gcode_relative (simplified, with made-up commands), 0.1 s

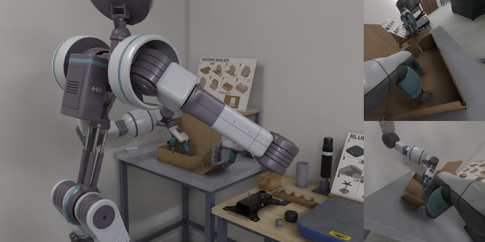R 640 1 63, 1 53 -85, 2 85 53, 27, tips 21 34 154, 30 81 155, 6 81 154. L 649 295 23, 0 0 -100, -17 99 0, 38, tips 21 -17 153, 21 -98 154, 8 -54 93. Base. Camera -732 -1121 637, 69 70 -21, 71 -70 0

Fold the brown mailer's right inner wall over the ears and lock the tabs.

T1 G91 G1 X-0.1 Y3.9 Z-5.7 A0.0 B0.0 C0.0 S26.2
T2 G91 G1 X0.0 Y0.0 Z0.0 A0.0 B0.0 C0.0 S35.6
